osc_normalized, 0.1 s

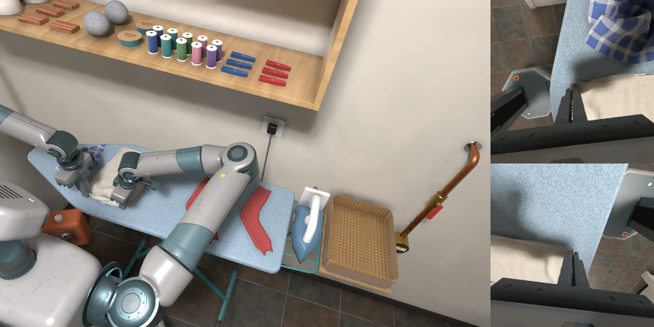R 429 48 898, 1 31 -95, -100 1 -1, 3. L 437 204 893, 4 0 -100, 100 -2 4, 3. Base. Camera -109 -448 1844, 69 9 -72, 25 -96 11

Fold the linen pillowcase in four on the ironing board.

[0.002, 0.000, -0.001, 0.000, 0.000, 0.000, 0.99, 0.000, 0.000, 0.000, 0.000, 0.000, 0.000, 0.92, 0.000, 0.000, 0.000]
